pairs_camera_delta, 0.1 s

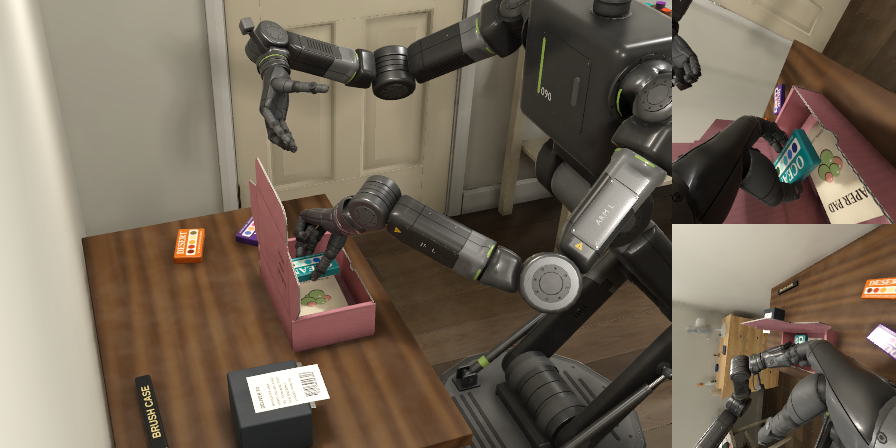R -58 -203 1556, 74 40 -53, -55 83 -13, 96, tips 15 -14 123, 21 107 123, 4 107 124, -12 108 121, -28 102 103. L -49 69 1530, -47 80 36, 32 54 -78, 50, tips 16 -11 124, 24 -76 125, 7 -76 125, -10 -43 56, -22 -42 51. Base. Camera 1772, 0 -82 -57

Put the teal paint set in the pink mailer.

R: position x=+0 y=+0 z=+0 thumb thumb_x=+0 thumb_y=+0 thumb_z=+0 middle middle_x=+0 middle_y=+0 middle_z=+0 ring ring_x=+0 ring_y=+0 ring_z=+0 little little_x=-1 little_y=+2 little_z=-1 | L: position x=+0 y=+20 z=+14 rotation rx=+0.0 ry=+0.0 rz=+0.1 grip=-15 thumb thumb_x=+1 thumb_y=-20 thumb_z=-3 index index_x=-1 index_y=+11 index_z=-2 middle middle_x=-1 middle_y=+9 middle_z=-2 ring ring_x=+0 ring_y=+0 ring_z=+0 little little_x=+1 little_y=+1 little_z=+1 | base forward=+0 left=+0 turn_left=+0.0
